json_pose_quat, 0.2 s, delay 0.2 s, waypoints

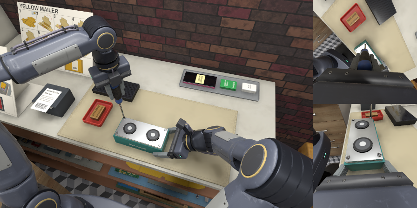R 412 -36 826, -3 81 -58, 100 4 0, 90. L 438 125 1021, 0 0 -100, 78 -63 0, 29. Base. Camera 69 -184 1542, 56 25 -79, 37 -93 -4
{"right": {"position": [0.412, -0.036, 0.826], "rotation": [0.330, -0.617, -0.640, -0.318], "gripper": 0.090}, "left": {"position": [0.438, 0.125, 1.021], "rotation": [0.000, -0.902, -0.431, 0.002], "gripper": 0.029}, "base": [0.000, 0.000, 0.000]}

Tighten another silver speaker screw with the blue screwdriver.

{"right": {"position": [0.412, -0.036, 0.825], "rotation": [0.333, -0.614, -0.639, -0.321], "gripper": 0.080}, "left": {"position": [0.438, 0.125, 1.025], "rotation": [-0.001, -0.879, -0.476, 0.001], "gripper": 0.000}, "base": [0.000, 0.000, -0.001]}
